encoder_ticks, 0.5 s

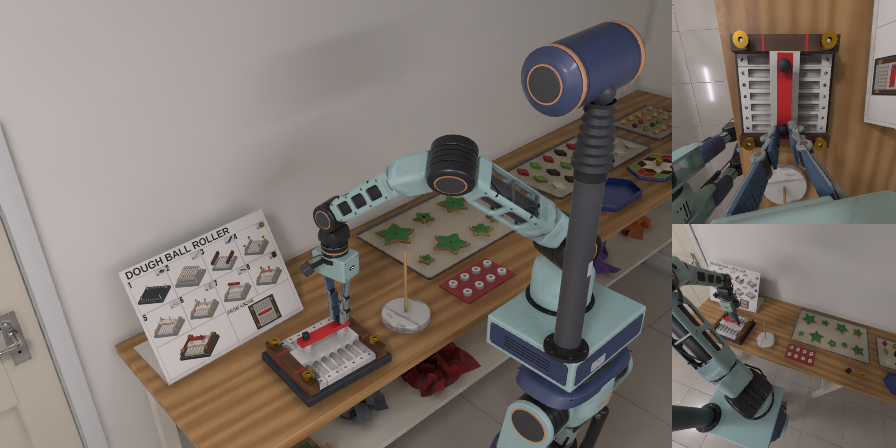R joints -72 45 -45 100 40 52 89, 420 327 130, 0 1 -100, 98 19 0, 16. Torso joints 448. Base. Camera -659 1147 1210, 68 -52 -52, -64 -77 -6
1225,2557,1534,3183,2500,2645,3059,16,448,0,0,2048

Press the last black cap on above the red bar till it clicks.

1223,2553,1532,3184,2497,2647,3062,7,448,0,0,2048
